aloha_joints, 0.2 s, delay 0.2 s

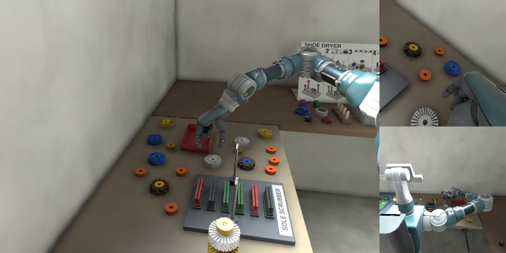R joints 107 68 -111 113 76 -49 45, 536 -209 76, -4 16 -99, 99 16 -2, 38, tips 15 10 124, 15 83 125, 6 43 75, -10 41 66, -22 39 59. Torso joints 591. Base. Camera 501 574 538, 12 -88 -45, -99 -14 1
[1.868, 1.191, -1.940, 1.980, 1.328, -0.856, 0.786, 0.40, 0.015, 0.010, 0.124, 0.015, 0.083, 0.125, 0.006, 0.043, 0.075, -0.010, 0.041, 0.066, -0.022, 0.039, 0.059, 0.591, 0.000, 0.000, 0.000]

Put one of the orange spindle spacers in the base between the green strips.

[1.849, 1.530, -1.906, 2.088, 1.614, -0.850, 0.315, 0.41, 0.015, 0.010, 0.124, 0.015, 0.084, 0.125, 0.006, 0.043, 0.075, -0.010, 0.041, 0.066, -0.021, 0.039, 0.059, 0.591, 0.000, 0.000, 0.000]
